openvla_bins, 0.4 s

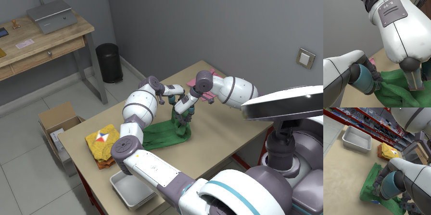R 125 66 1554, 14 65 75, -96 27 -5, 0, tips 21 50 153, 30 68 155, 6 63 154. L 94 -17 1638, 22 61 76, -82 54 -20, 0, tips 19 -47 153, 32 -60 154, 6 -64 154. Base. Camera 1307, -5 -71 -70

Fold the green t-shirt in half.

127 129 128 128 128 128 0 128 128 128 128 128 128 128 128 128 128 128 128 128 128 128 0 128 128 128 128 128 128 128 128 128 128 128 128
